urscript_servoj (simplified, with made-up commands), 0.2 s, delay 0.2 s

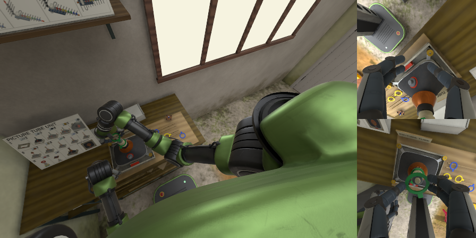R joints -39 26 99 34 -99 120, 485 178 1108, 16 5 -98, 32 -95 0, 43, tips 0 -30 145, 12 30 146, -12 31 146. L joints 1 -24 135 -24 -78 -143, 349 271 983, 0 -1 -100, 76 65 0, 46, tips 0 31 145, 12 -31 147, -12 -31 146. Torso joints 739. Base. Camera 94 -28 1730, 47 -23 -85, -43 -90 0
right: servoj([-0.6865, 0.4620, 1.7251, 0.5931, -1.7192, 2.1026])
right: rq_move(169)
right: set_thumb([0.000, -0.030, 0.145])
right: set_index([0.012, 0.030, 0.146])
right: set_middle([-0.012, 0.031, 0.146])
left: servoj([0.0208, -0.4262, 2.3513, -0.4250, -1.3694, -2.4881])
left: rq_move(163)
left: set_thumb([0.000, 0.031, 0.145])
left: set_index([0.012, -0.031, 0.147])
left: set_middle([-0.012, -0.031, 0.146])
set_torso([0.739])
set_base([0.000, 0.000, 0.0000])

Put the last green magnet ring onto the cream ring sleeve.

right: servoj([-0.6965, 0.4338, 1.7399, 0.5556, -1.6833, 2.1006])
right: rq_move(198)
right: set_thumb([0.000, -0.020, 0.142])
right: set_index([0.012, 0.021, 0.144])
right: set_middle([-0.012, 0.022, 0.145])
left: set_thumb([0.000, 0.032, 0.145])
set_base([0.000, 0.000, -0.0003])
